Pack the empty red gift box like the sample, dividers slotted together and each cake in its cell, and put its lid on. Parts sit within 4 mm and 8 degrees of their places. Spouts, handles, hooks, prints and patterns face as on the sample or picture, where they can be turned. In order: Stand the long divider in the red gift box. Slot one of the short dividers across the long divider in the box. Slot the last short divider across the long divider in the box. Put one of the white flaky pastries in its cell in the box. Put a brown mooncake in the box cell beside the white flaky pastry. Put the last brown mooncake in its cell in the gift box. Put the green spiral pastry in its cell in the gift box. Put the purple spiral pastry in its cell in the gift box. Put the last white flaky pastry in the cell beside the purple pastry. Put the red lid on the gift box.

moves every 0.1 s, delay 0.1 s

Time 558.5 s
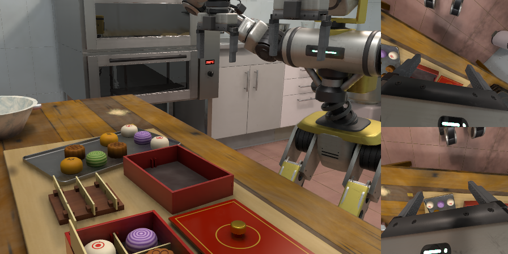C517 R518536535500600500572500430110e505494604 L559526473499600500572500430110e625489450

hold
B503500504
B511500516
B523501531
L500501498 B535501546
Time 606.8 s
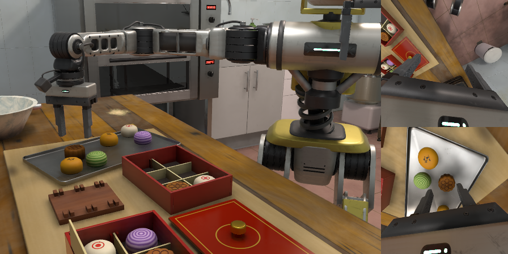C517 R428577478501600500402501522058e463523540 L578520412500600500596500472110e648483422

hold
hold
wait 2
R500500500500501500500
hold
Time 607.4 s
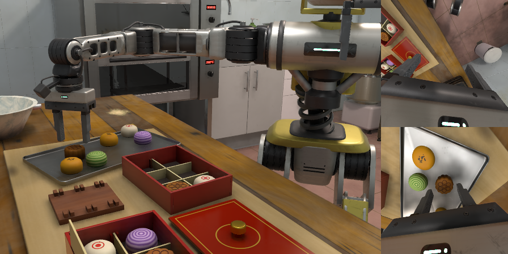C517 R427580478500600500402500522058e463523540 L578520412500600500596500472110e648483423

hold
R500509500
R500518499
R500519499
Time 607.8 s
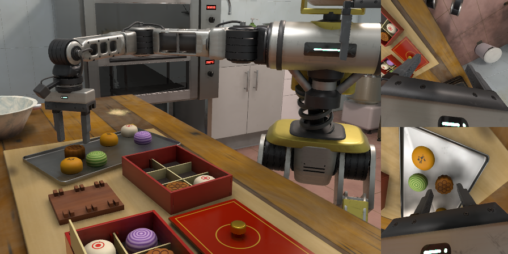C517 R427581478500600500403500523058e463523540 L578520412500600500596500472110e648483422

R500515500501500501500
R500508500
hold
hold
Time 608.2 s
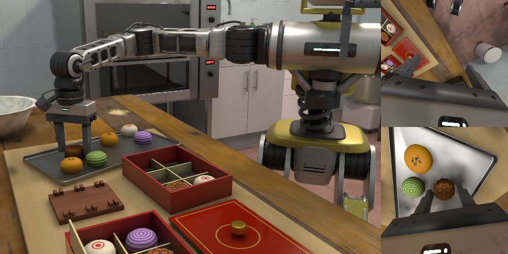C517 R427587478500600501403500523058e463523540 L578520412500600500596500472110e648483422

R500500500499500500488
hold
hold
hold
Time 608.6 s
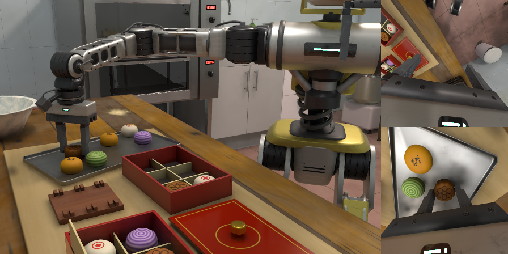C517 R427587478500600500403500523049e463523540 L578520412500600500596500472110e648483422

hold
R500500500500500500496
R500500500500500500509
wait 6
R500489500
R501476500
R506466497
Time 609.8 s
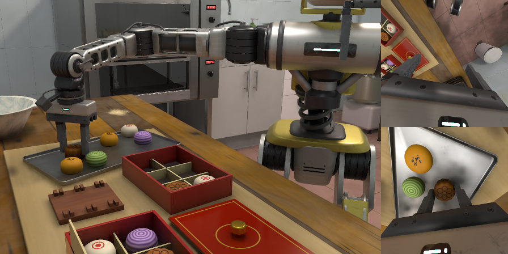C517 R427587478500600500403500523049e463523540 L578520412500600500596500472110e648483423

R514465494
R529475488501499500500
R543487482
R550496478
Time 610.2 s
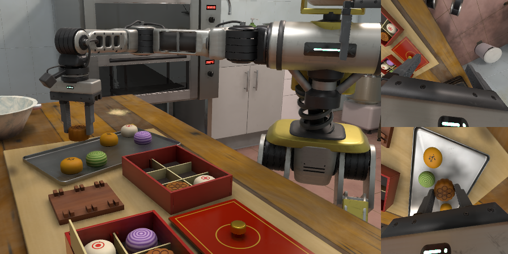C517 R431574476499600500403499523049e463523541 L578520412500600500596500472110e648483422

R552499477500499499500
R552500478
R552500478
R552501478
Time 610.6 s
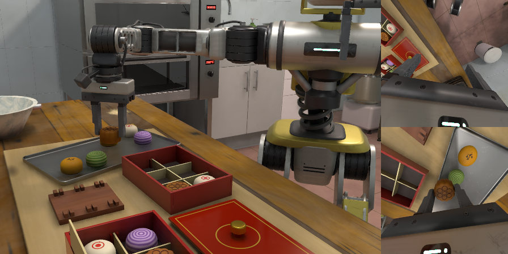C517 R452572467499600501402499521049e462522537 L578520412500600500596500472110e648483423

R552500478
R551500478500499499500
R551501478e496497465 Le500500500
R550502478e497495462
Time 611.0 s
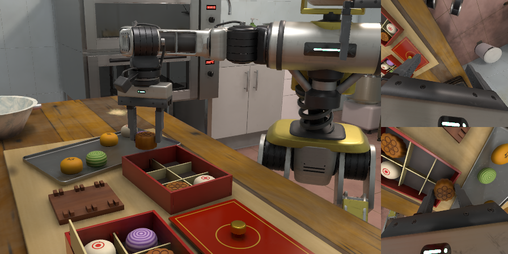C517 R477572457500600501402499521049e460523526 L578520412500600500596500472110e648483423

R545503480
R533507486
R520509491499499500500
R509506496
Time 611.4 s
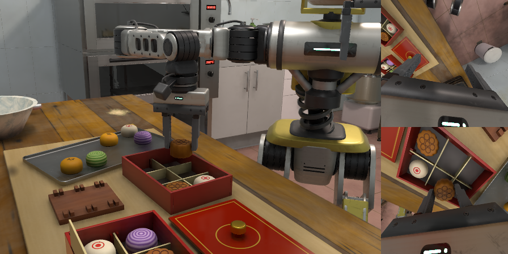C517 R494573449500600501402500520049e459522511 L578520412500600500596500472110e648482422

R503502499
R500500500
hold
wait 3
R500509500
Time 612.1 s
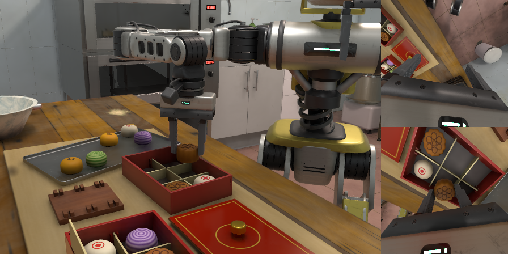C517 R498575448500600500402500519049e460522509 L578520412500600500596500472110e648482422

R499518501500501500500
R499523501
R500522500
R501517500
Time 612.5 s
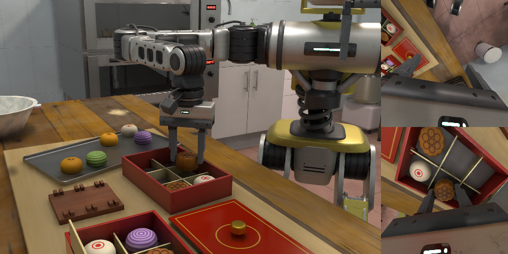C517 R498581448500600500402500520049e460524509 L578520412500600500596500472110e648482422

R500510500
R500506500
R500503500500500500510
R500501500500500500503
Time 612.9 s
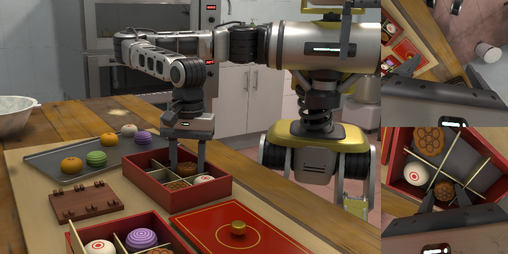C517 R498587448500600500402500520049e460525509 L578520412500600500596500472110e648482422

hold
hold
hold
hold
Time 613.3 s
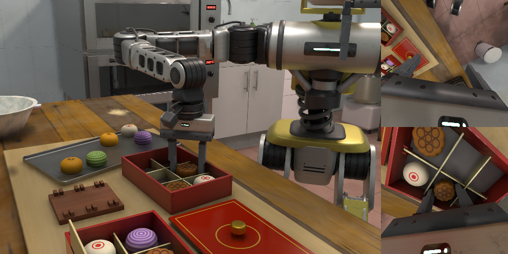C517 R498587448500600500402500520052e460525509 L578520412500600500596500472110e648482422

R500489500
R499476500
R492467503
R483466506500500500506
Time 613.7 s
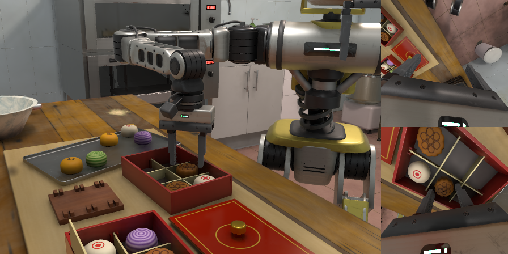C517 R497580448500600500402500520052e460524509 L578520412500600500596500472110e648482422

R469477512
R457490516
R451498519
R450500519
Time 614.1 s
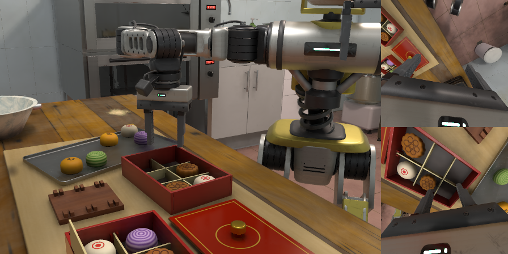C517 R486572453500600500402500520058e459522520 L578520412500600500596500472110e648483422

R451500519
R451500519
R450501519
R451503519
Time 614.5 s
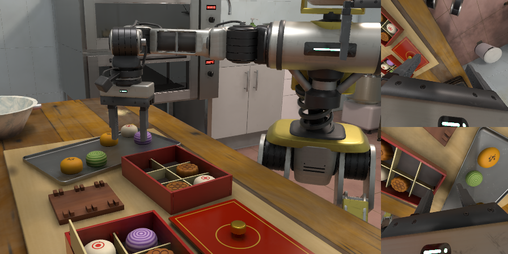C517 R464572461500600500402500520058e461522533 L578520412499600500596500472110e648483422

R455508518
R462513515
R476516509
R489515504
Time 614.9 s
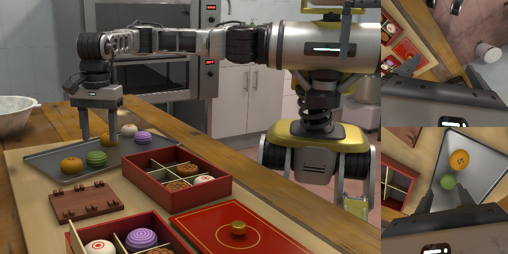C517 R444576469500600500402500520058e462522538 L578520412500600500596500472110e648482422

R497510501
hold
R500500500500500500500
hold
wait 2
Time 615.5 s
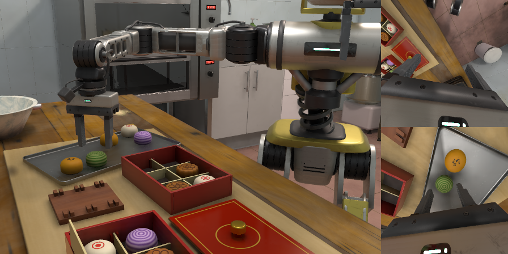C517 R442580469500600500402500520058e463522538 L578520412500600500596500472110e648482422

hold
R501509499
R501518499500499500500
R500520500
R500515501
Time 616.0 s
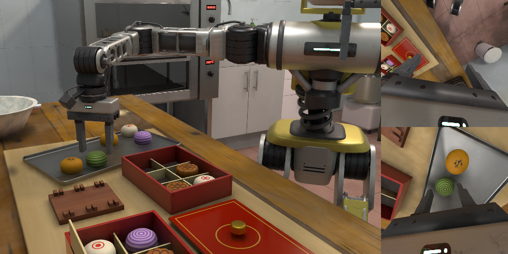C517 R443584469500600500402500519058e462522538 L578520412500600500596500472110e648482422

R500508500
R500503500
hold
R500500500500500500485
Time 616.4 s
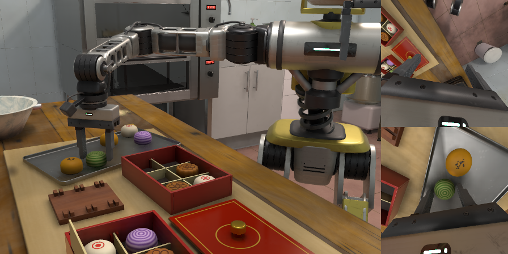C517 R443587469500600500402500519058e462523538 L578520412500600500596500472110e648482422

hold
hold
hold
hold
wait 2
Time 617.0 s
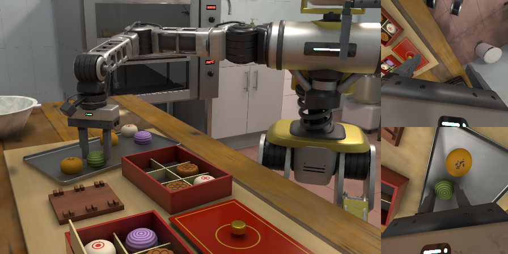C517 R443587469500600500402500519044e462523538 L578520412500600500596500472110e648482422

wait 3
R500488500
R501476500
R504467497
R511467492
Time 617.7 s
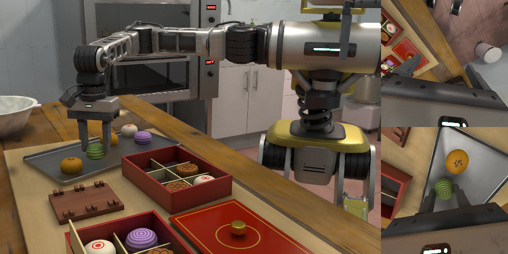C517 R443581469500600500402500519044e462522538 L578520412500600500596500472110e648482422

R524475482
R536487473
R542495468
R544499467
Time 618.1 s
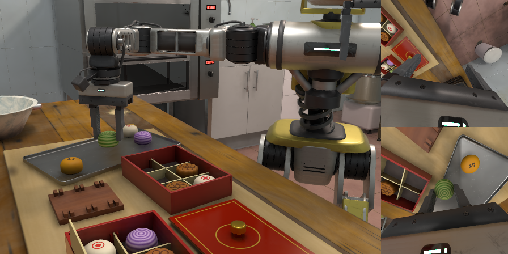C517 R454572460500600500402500519044e461522533 L578520412500600500596500472110e648482422

R544500467
R544500467
R542502469e499500462 Le500500500
R538504472
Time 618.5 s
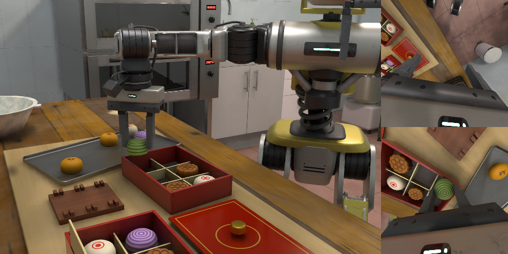C517 R473572446500600500402500519044e459524519 L578520412500600500596500472110e648482422

R527506479
R517509487
R508507494
hold
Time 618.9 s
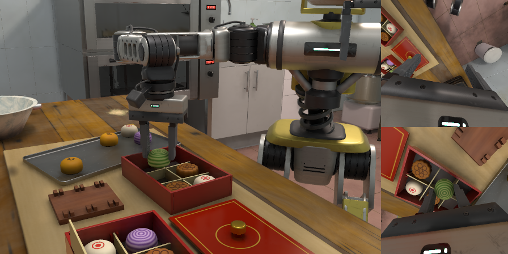C517 R484575439500600500402500519044e460524507 L578520412500600500596500472110e648482422

hold
hold
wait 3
R499509500
R498518501
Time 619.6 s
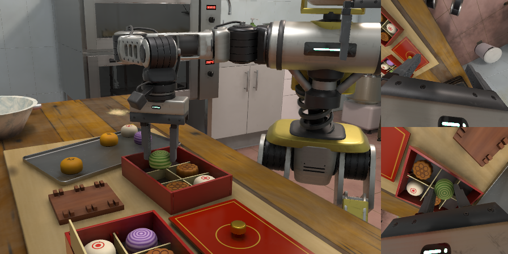C517 R484575438500600500402500519044e460525506 L578520412500600500596500472110e648482422

R498524501
R499522500
R500517500
R501511500
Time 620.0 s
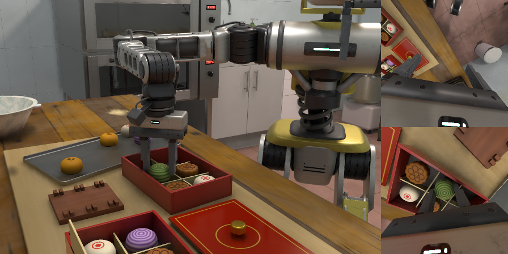C517 R483584439500600500402500519044e460527507 L578520412500600500596500472110e648482422

R500506500
R500503500500500500506
hold
hold
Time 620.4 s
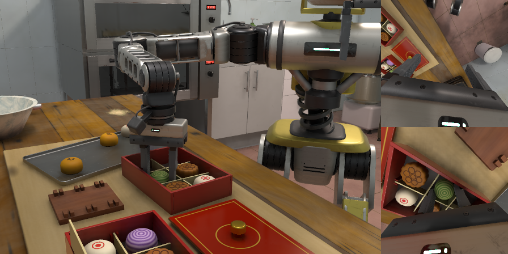C517 R483587439500600500402500519051e460528507 L578520412500600500596500472110e648482422

hold
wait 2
R500488500
R500475501
R498466508
